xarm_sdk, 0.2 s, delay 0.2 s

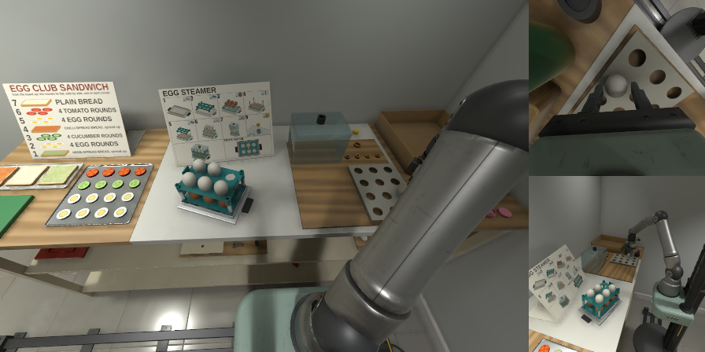R 413 -370 67, 0 0 -100, -70 71 0, 51. Base. Head -2 49. Camera 10 147 627, 65 -3 -76, -4 -100 0
arm.set_servo_cartesian([413.3, -370.5, 66.7, 179.8, 0.1, -135.2])
arm.set_gripper_position(394)
base.move(0.0, 0.0, 0.0)
head.move(-2.4, 49.3)

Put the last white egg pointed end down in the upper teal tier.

arm.set_servo_cartesian([413.4, -371.4, 50.9, 180.0, -0.1, -135.6])
base.move(0.0, 0.1, 0.0)
head.move(-2.5, 49.2)
